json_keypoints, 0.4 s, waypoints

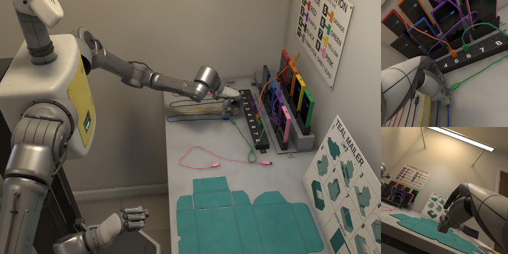R 279 -238 98, 84 31 -45, 48 -2 88, 9, tips 17 33 122, 18 68 124, 7 47 81, -11 44 71. L 639 309 29, 1 -5 -100, -97 -25 0, 7, tips 17 -34 122, 18 -68 124, 7 -46 80, -11 -44 71. Base. Camera 399 -912 1025, 3 76 -65, 100 -8 -4
{"right": {"points": [178.7, -274.6, 151.4, 272.5, -237.3, 85.0, 286.3, -237.8, 110.4], "thumb": [16.7, 32.6, 122.0], "index": [18.0, 68.4, 123.8], "middle": [7.2, 47.0, 80.6], "ring": [-10.7, 43.8, 71.5]}, "left": {"points": [637.2, 314.6, 149.1, 625.4, 305.6, 29.2, 651.7, 312.5, 29.2], "thumb": [16.9, -33.6, 122.0], "index": [18.1, -67.6, 123.8], "middle": [6.8, -46.5, 79.6], "ring": [-11.0, -43.7, 71.3]}, "base": [0.0, 0.0, 0.000]}

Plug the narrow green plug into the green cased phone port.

{"right": {"points": [178.6, -274.5, 151.4, 272.4, -237.2, 85.0, 286.2, -237.7, 110.4], "thumb": [16.9, 32.7, 122.0], "index": [17.9, 68.3, 123.8], "middle": [7.1, 47.1, 80.7], "ring": [-10.8, 44.0, 71.2]}, "left": {"points": [638.3, 297.7, 129.8, 626.9, 288.3, 10.0, 653.2, 296.0, 10.0], "thumb": [17.0, -33.4, 122.3], "index": [18.3, -67.5, 123.6], "middle": [6.7, -46.1, 79.0], "ring": [-11.0, -43.7, 71.4]}}
